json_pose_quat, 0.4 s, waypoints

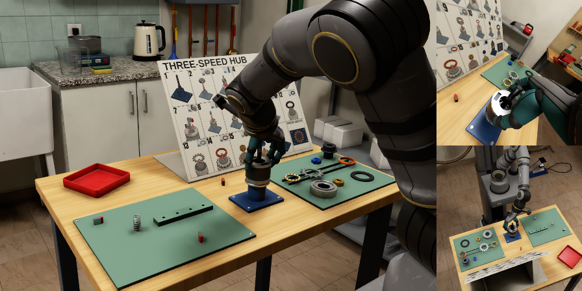R 481 -60 84, 29 5 -96, 4 -100 -4, 47, tips 13 9 104, 19 68 105, 5 68 105. Base. Camera -116 465 422, 77 -54 -36, -56 -83 3
{"arm": {"position": [0.481, -0.060, 0.084], "rotation": [0.022, -0.989, -0.015, -0.145], "gripper": 0.047, "thumb": [0.013, 0.009, 0.104], "index": [0.019, 0.068, 0.105], "middle": [0.005, 0.068, 0.105]}, "base": [0.000, 0.000, 0.000]}

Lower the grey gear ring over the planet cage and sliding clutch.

{"arm": {"position": [0.481, -0.060, 0.076], "gripper": 0.032, "thumb": [0.014, 0.028, 0.101], "index": [0.018, 0.059, 0.104], "middle": [0.006, 0.059, 0.103]}}
